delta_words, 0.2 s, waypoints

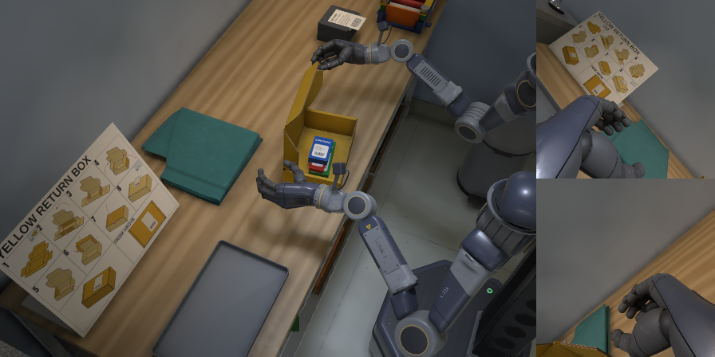R 138 1022 1205, -83 22 -51, -52 3 85, 23, tips 15 28 124, 21 66 125, 4 66 125, -12 67 122, -28 69 109. L 5 1023 813, -43 21 88, 90 -2 44, 53, tips 15 -12 124, 21 -80 126, 4 -81 126, -12 -82 122, -27 -79 111. Base. Camera 2008, -1 79 61, 100 1 0

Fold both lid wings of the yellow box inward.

R left 20 up 2 near 8 tipnear 1 tipright 2t500501500i500500500m500500500r500500500l500500500 L left 3 up 1 away 21 tipnear 1 cw 1 tipright 1 close 8t500491499i500504499m500502499r500506500l500501499 B500500500
